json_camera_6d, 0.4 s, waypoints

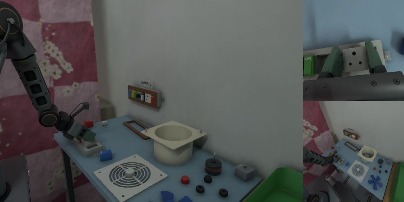R -269 144 875, 59 49 64, 64 20 -74, 45. Base. Camera 1242, -1 -96 -27
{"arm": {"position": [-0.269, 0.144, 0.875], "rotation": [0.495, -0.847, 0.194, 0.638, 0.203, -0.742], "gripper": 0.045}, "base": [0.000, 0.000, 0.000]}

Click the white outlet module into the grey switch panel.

{"arm": {"position": [-0.269, 0.157, 0.878], "rotation": [0.496, -0.846, 0.196, 0.639, 0.203, -0.742], "gripper": 0.035}, "base": [0.000, 0.000, 0.000]}
